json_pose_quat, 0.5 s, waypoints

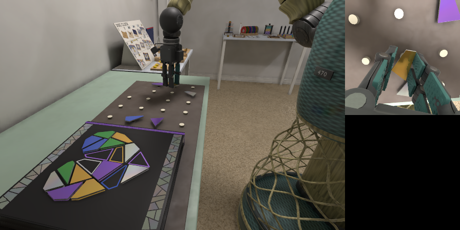R 635 -266 846, 0 0 -100, -69 -73 0, 30. Camera 743 477 1110, -13 -86 -50, -99 15 0
{"arm": {"position": [0.635, -0.266, 0.846], "rotation": [0.001, -0.930, 0.369, -0.001], "gripper": 0.030}}

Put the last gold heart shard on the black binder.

{"arm": {"position": [0.715, -0.088, 0.870], "rotation": [0.004, -0.859, 0.512, 0.001], "gripper": 0.026}}
